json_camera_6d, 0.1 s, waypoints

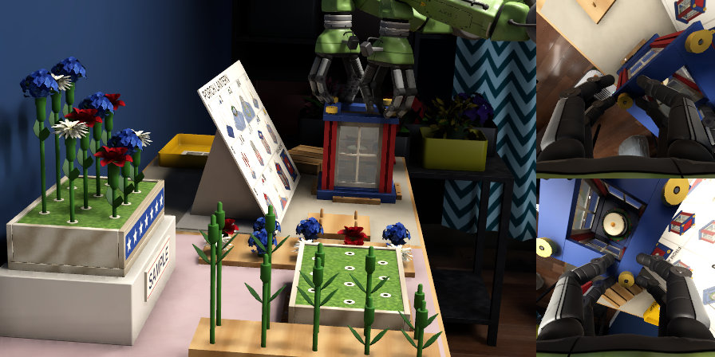R 149 -179 1960, -1 98 20, -93 7 -36, 29, tips 19 -23 147, 18 23 146, -18 23 147, -18 -23 147. L 241 -143 1838, -9 97 22, -65 -22 73, 30, tips 18 23 146, 18 -23 147, -18 -23 147, -18 23 147. Base. Camera 537, 3 -96 -26
{"right": {"position": [0.149, -0.179, 1.960], "rotation": [0.370, 0.188, -0.910, -0.929, 0.068, -0.364], "gripper": 0.029, "thumb": [0.019, -0.023, 0.147], "index": [0.018, 0.023, 0.146], "middle": [-0.018, 0.023, 0.147], "ring": [-0.018, -0.023, 0.147]}, "left": {"position": [0.241, -0.143, 1.838], "rotation": [-0.758, 0.078, -0.648, -0.647, -0.221, 0.730], "gripper": 0.030, "thumb": [0.018, 0.023, 0.146], "index": [0.018, -0.023, 0.147], "middle": [-0.018, -0.023, 0.147], "ring": [-0.018, 0.023, 0.147]}, "base": [0.000, 0.000, 0.000]}

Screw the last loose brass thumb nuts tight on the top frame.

{"right": {"position": [0.156, -0.187, 1.962], "rotation": [0.717, 0.138, -0.683, -0.697, 0.167, -0.697], "gripper": 0.029, "thumb": [0.019, -0.022, 0.146], "index": [0.018, 0.022, 0.147], "middle": [-0.018, 0.023, 0.147], "ring": [-0.018, -0.023, 0.146]}, "left": {"position": [0.247, -0.149, 1.832], "rotation": [-0.427, 0.156, -0.891, -0.902, -0.144, 0.407], "gripper": 0.029, "thumb": [0.019, 0.023, 0.146], "index": [0.018, -0.023, 0.147], "middle": [-0.018, -0.024, 0.147], "ring": [-0.018, 0.024, 0.147]}, "base": [-0.001, 0.000, 0.000]}
